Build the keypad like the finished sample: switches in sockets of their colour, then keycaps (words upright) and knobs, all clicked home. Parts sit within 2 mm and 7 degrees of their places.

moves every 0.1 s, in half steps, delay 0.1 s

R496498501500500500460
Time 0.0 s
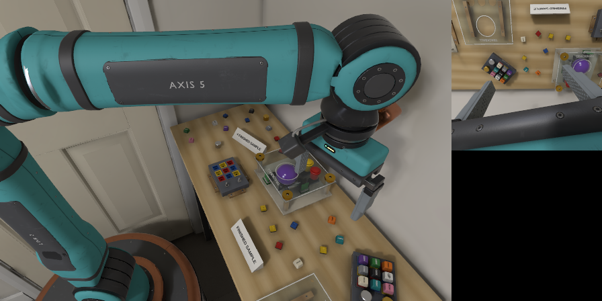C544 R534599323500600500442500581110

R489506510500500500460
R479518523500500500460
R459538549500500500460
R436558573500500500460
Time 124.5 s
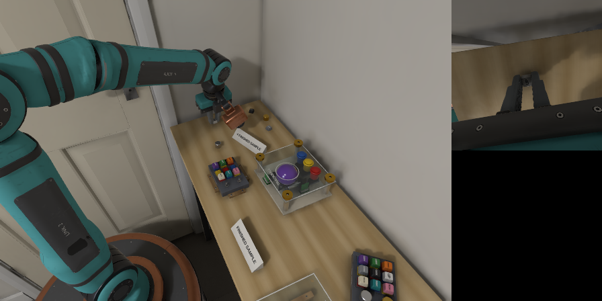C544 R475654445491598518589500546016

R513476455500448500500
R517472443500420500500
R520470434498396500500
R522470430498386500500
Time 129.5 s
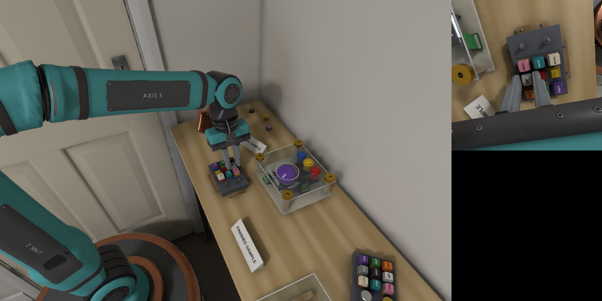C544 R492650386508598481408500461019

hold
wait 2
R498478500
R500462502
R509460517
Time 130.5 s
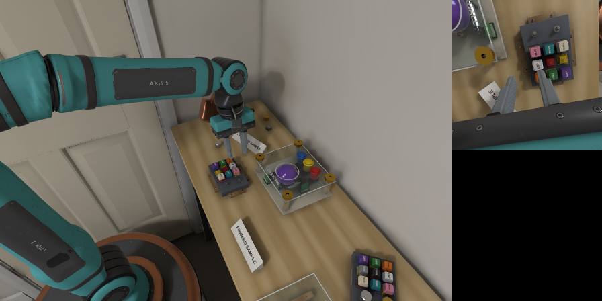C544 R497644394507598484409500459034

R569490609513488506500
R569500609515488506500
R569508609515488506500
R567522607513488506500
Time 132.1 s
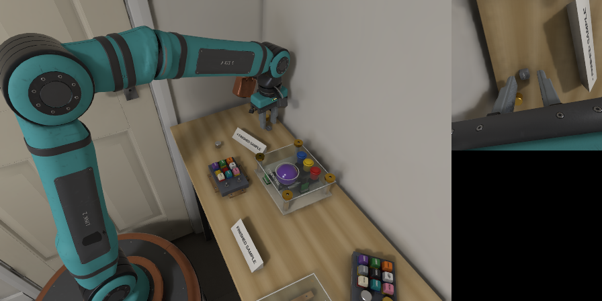C544 R522654434500600500416500446034

R498516498
hold
R498498498500500500500
hold
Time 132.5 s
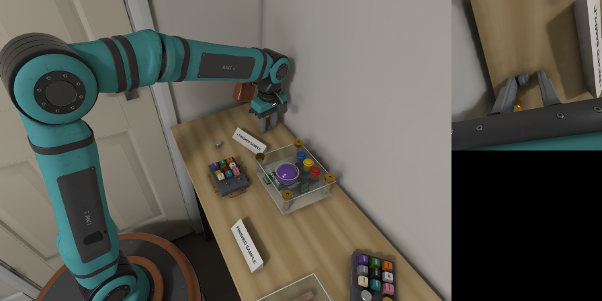C544 R522658434500600500416500445034

hold
R500498500500500500466
hold
hold
hold
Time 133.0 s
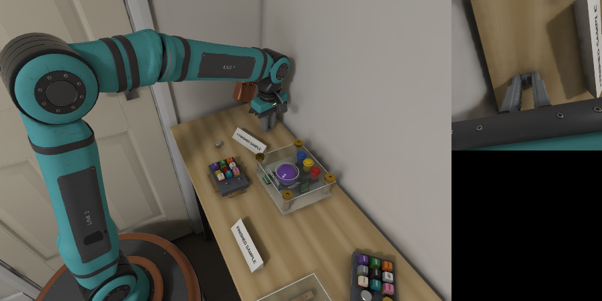C544 R522658434500600500416500445017

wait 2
R498482498
R497468496
R487458484
R472460466500502500500
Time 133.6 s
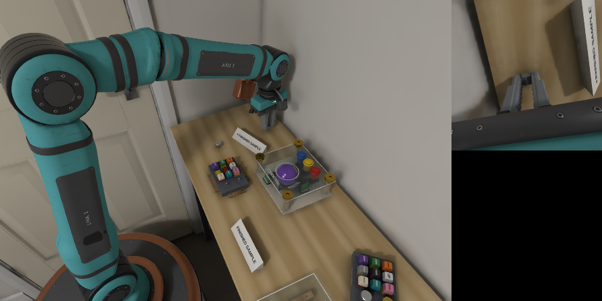C544 R522654434500600500416500445016

R448454437500506500500
R427446410500510500500
R410450388500512500500
R402464379500514500500
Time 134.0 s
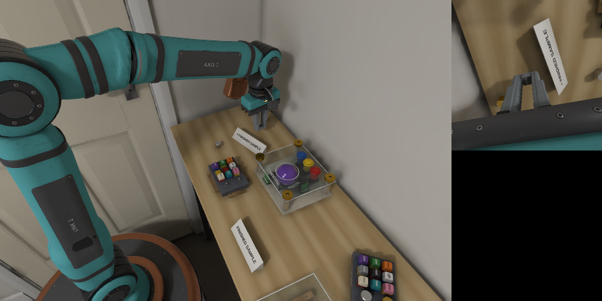C544 R512646422500600500414500449016

R400484376500514500500
R400496376498514500500
R400506376498512502500
R405512383498512502500
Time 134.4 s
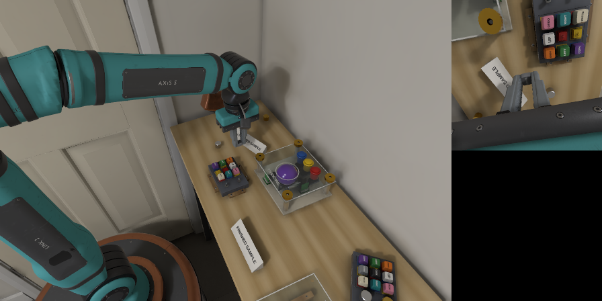C544 R495644400501600501410501456016

R423512405
R445510432498506500500
R470512464
R488512486
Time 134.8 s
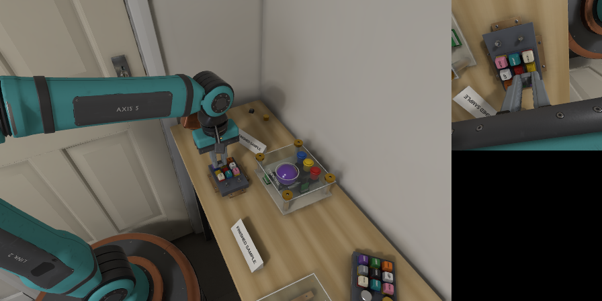C544 R482646383500600500408500461016

R497510496
hold
hold
hold
R498504500
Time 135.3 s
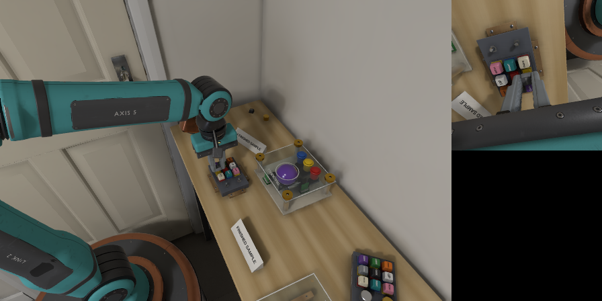C544 R481648382500600500408500461016

R498512500
R498516500
R498516500
R498516498
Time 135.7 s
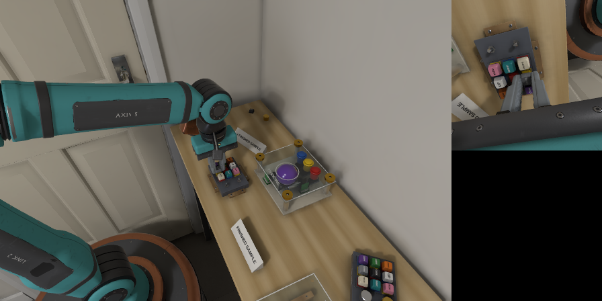C544 R481650383500600500408500461016

R498516498
R498518498
R498522498
R498512498
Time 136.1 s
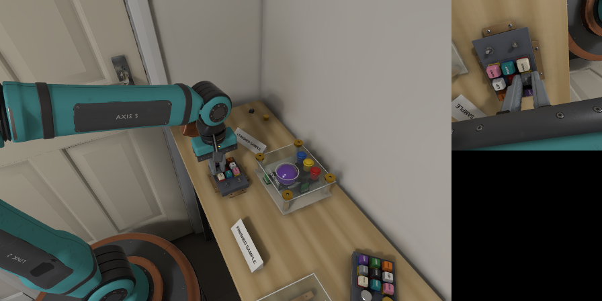C544 R481651383500600500408500461017

R498500498
R498496498
hold
hold
R498496498502500500510
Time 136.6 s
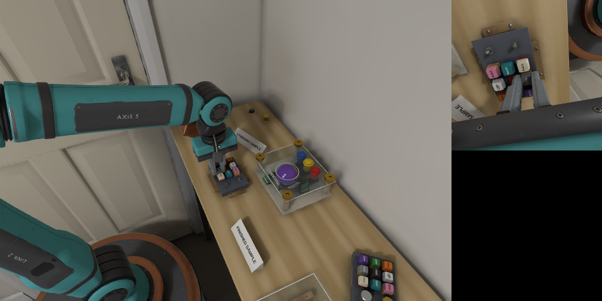C544 R481651382500600500408500461016

R500496500500500500503
hold
R500498500
hold
